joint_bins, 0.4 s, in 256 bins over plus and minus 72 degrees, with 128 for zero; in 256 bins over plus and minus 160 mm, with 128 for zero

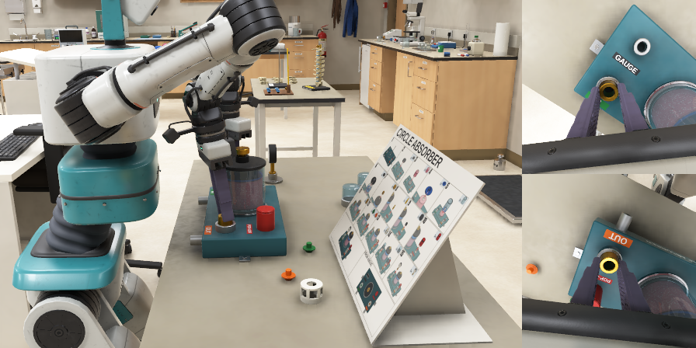R joints 119 17 -115 137 -88 64 -75, 280 -67 85, 15 -1 -99, -16 99 -4, 29. L joints 90 53 -91 136 90 -91 -57, 304 189 83, -2 3 -100, 64 -77 -3, 30. Torso joints 323. Base. Camera 214 -1178 506, 12 95 -29, 99 -13 -1

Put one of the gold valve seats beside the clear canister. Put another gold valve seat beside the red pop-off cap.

126 131 126 129 124 125 127 45 126 131 127 131 124 131 127 43 128 128 128 128
